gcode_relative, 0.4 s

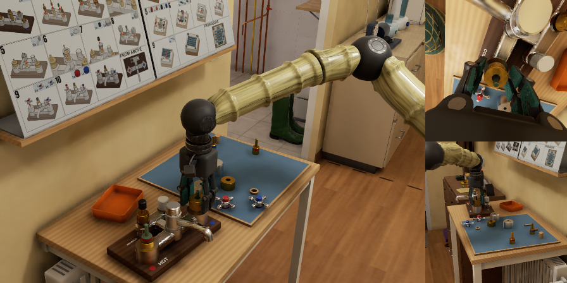R 827 -174 91, 0 0 -100, 95 -31 0, 50. Base. Camera 577 797 781, 19 -87 -46, -97 -23 3

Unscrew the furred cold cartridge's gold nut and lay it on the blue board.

G91 G1 X0.2 Y0.1 Z1.1 A0.1 B0.0 C5.7 S28.1
